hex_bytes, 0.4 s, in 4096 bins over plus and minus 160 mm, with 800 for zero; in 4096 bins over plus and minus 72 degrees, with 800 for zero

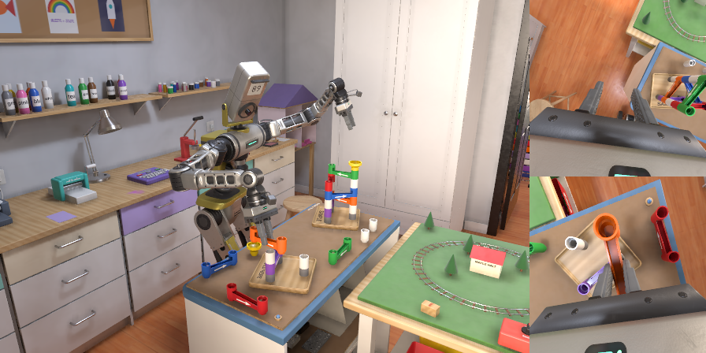R -3 616 1214, 22 94 -26, -68 -4 -73, 19. L 416 398 1989, 37 93 -7, -40 9 -91, 50. Base. Camera 780, -1 31 95, 100 2 0

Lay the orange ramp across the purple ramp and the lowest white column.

825613924823806832EA18008008008008008008B2800800800
